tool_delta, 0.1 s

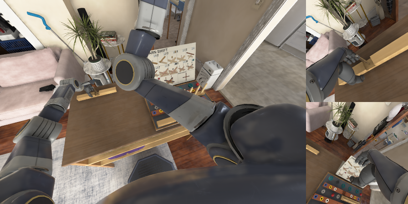R -18 149 482, 0 100 2, -32 -2 95, 49, tips 15 15 124, 21 79 125, 4 79 125, -12 80 122, -28 81 109. L -484 627 510, 0 100 0, 32 0 -95, 53, tips 15 -13 124, 21 -81 125, 4 -81 125, -12 -82 122, -27 -83 110. Base. Head -19 56. Camera 670, 0 83 56, 100 0 0

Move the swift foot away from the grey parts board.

R500500500500500500501t500500500i500500500m500499500r500500500l500500500 L499500516500500500490t500495500i500505500m500505500r500505500l500502500 B500500500 E500500
